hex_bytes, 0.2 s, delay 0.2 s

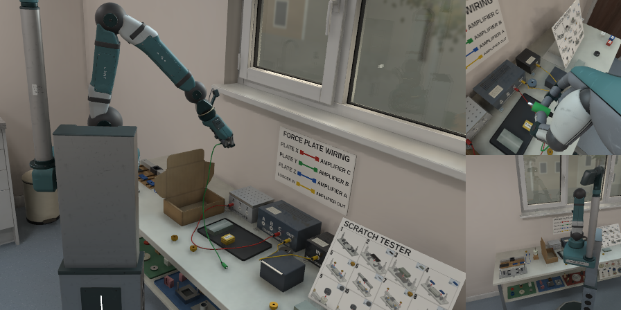R -1 573 1610, 6 82 56, 72 35 -60, 2, tips 18 35 106, 18 58 108, 7 45 63. Base. Camera 1012, 2 36 93, 100 -6 0

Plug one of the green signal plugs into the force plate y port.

7BA8158BB82D7E7829FF57FD7D48187FE81980C800800800800800800
